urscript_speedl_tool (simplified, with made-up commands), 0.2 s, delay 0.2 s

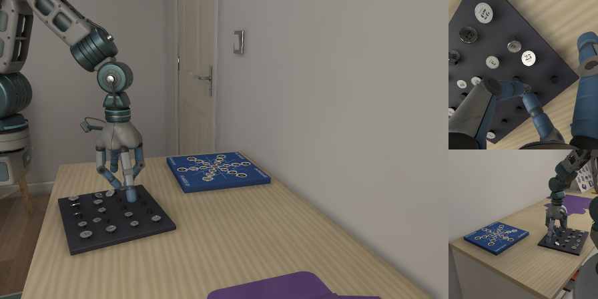R -250 342 806, 0 100 -1, 88 0 47, 5, tips 0 -11 157, 103 0 153, 0 13 158, -105 0 153. Base. Camera 403, 1 29 96, 100 -3 0

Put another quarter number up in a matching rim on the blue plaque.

speedl(in_tool([0.116, 0.200, 0.001, 0.00, 0.00, 0.00]), a=5)
rq_move(255)
set_thumb([0.000, 0.000, 0.000])
set_index([-0.005, 0.000, 0.003])
set_middle([0.000, 0.000, 0.000])
set_ring([-0.009, 0.000, 0.000])
set_base([0.000, 0.000, 0.00])
